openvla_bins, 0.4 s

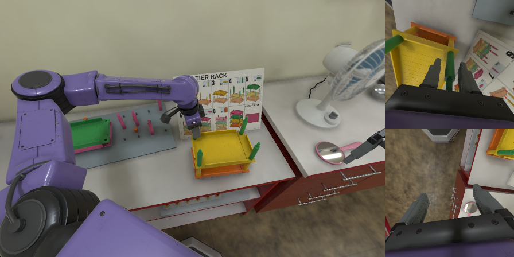R 366 98 331, 0 63 78, -49 -68 55, 94. L 10 7 662, 17 59 79, -26 -75 61, 38. Base. Head 27 51. Camera 691, 0 -63 -78

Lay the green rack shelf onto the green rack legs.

128 128 128 128 128 128 255 128 122 121 128 128 128 103 128 128 128 128 128
